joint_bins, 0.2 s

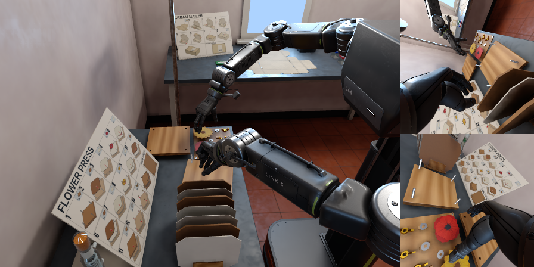R joints 67 60 -91 96 78 -33 -3, 534 -245 116, 0 0 -100, 77 64 0, 81, tips 13 -11 103, 20 89 104, 5 90 105, -9 33 56, -18 32 51. L joints 75 46 -88 101 80 -37 -45, 564 92 210, 50 0 -87, 0 100 0, 12, tips 12 -27 104, 20 -51 105, 5 -52 105, -8 -33 55, -18 -33 50. Torso joints 767. Base. Camera 596 610 736, -3 -79 -61, -100 4 0

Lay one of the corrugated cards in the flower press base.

128 128 128 128 128 128 128 255 128 128 128 128 128 128 128 128 128 128 128 128 128 128 128 127 128 128 127 127 129 127 38 128 128 128 128 128 128 128 128 128 128 128 128 128 128 128 128 128 128 128
